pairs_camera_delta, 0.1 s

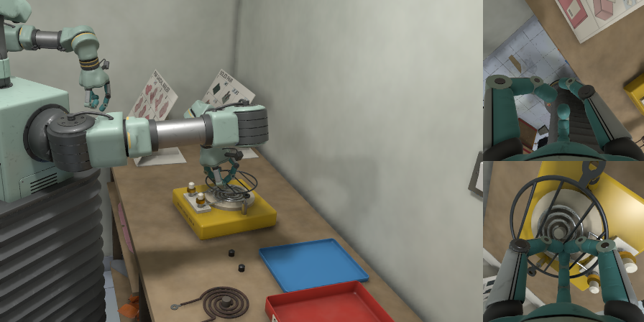R -51 68 1447, 26 80 54, -85 45 -27, 1, tips 0 -9 133, 7 5 133, -7 5 133. L -475 -182 1616, 5 80 59, 97 -19 17, 10, tips 0 -1 147, 16 -9 108, -17 -9 108. Base. Camera 756, 8 -91 -40

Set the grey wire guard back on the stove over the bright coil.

R: position x=+0 y=-1 z=+0 rotation rx=+0.0 ry=+0.0 rz=+0.0 grip=-1 thumb thumb_x=+0 thumb_y=+7 thumb_z=-5 index index_x=-10 index_y=-8 index_z=-10 middle middle_x=+11 middle_y=-7 middle_z=-10 | L: position x=+0 y=+0 z=+0 thumb thumb_x=+0 thumb_y=+0 thumb_z=+0 index index_x=+0 index_y=+0 index_z=+0 middle middle_x=+0 middle_y=+0 middle_z=+0 | base forward=+0 left=+0 turn_left=+0.0
